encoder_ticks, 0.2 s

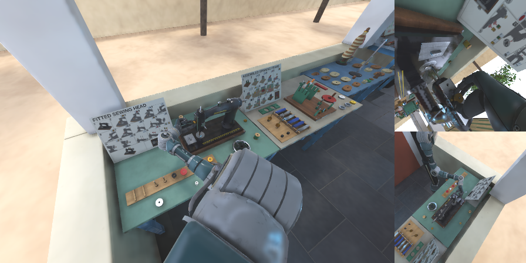R joints 8 18 3 80 -58 -80 -22, 426 -530 185, -51 -86 0, 79 -46 -41, 17, tips 15 29 124, 23 60 125, 6 63 125, -10 41 58, -21 41 53. Torso joints 840. Base. Head -57 50. Camera 95 -70 797, 35 -53 -77, -84 -55 0
2145,2257,2084,2958,1391,1138,1796,17,15,29,124,23,60,125,6,63,125,-10,41,58,-21,41,53,840,0,0,2048,1402,2618

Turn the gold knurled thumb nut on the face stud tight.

2125,2259,2041,2885,1183,1150,2190,3,17,46,119,22,52,122,6,52,120,-10,41,57,-21,41,52,840,0,0,2048,1403,2618
